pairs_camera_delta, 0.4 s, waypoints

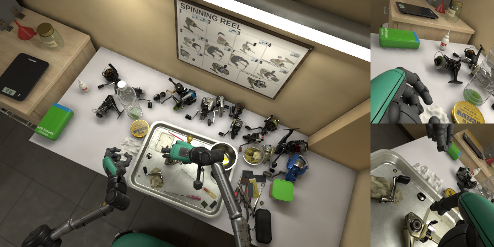R -33 141 986, -10 23 97, -95 -31 -3, 95, tips 15 -8 124, 24 101 126, 6 103 125, -10 40 66, -21 39 60. L -243 110 953, 34 -44 83, 90 40 -16, 9, tips 17 -30 106, 18 -64 108, 7 -43 74, -10 -40 66, -22 -39 60. Base. Camera 1039, 0 -36 -93

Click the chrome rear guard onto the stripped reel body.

R: position x=-3 y=+7 z=+30 grip=-1 thumb thumb_x=+0 thumb_y=+0 thumb_z=+0 index index_x=+0 index_y=+1 index_z=+0 middle middle_x=+0 middle_y=-2 middle_z=+0 ring ring_x=+0 ring_y=+0 ring_z=-1 little little_x=+0 little_y=+1 little_z=+0 | L: position x=+0 y=+0 z=+0 rotation rx=+0.0 ry=+0.0 rz=+0.1 grip=+1 thumb thumb_x=+0 thumb_y=+1 thumb_z=+1 index index_x=+0 index_y=-1 index_z=+0 middle middle_x=+0 middle_y=+0 middle_z=+0 ring ring_x=+0 ring_y=-1 ring_z=-1 little little_x=+0 little_y=+0 little_z=+0 | base forward=+0 left=+0 turn_left=+0.0
